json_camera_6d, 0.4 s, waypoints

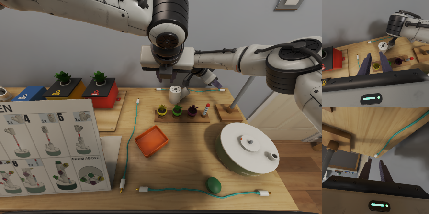R 303 -123 629, 73 25 63, -30 -72 63, 30. L 20 -107 440, 4 11 99, 100 7 -4, 31. Base. Head 0 49. Camera 459, 0 -66 -75
{"right": {"position": [0.303, -0.123, 0.629], "rotation": [-0.612, 0.646, 0.456, -0.295, -0.722, 0.626], "gripper": 0.030}, "left": {"position": [0.020, -0.107, 0.440], "rotation": [0.077, -0.992, 0.102, 0.996, 0.073, -0.043], "gripper": 0.031}, "base": [0.000, 0.000, 0.000], "head": [0.002, 0.848]}

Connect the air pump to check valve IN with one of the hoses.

{"right": {"position": [0.309, -0.120, 0.646], "rotation": [-0.591, 0.664, 0.458, -0.315, -0.712, 0.627], "gripper": 0.030}, "left": {"position": [-0.025, -0.130, 0.527], "rotation": [0.028, -0.997, 0.069, 1.000, 0.027, -0.016], "gripper": 0.031}, "base": [0.000, 0.000, 0.000], "head": [0.002, 0.848]}
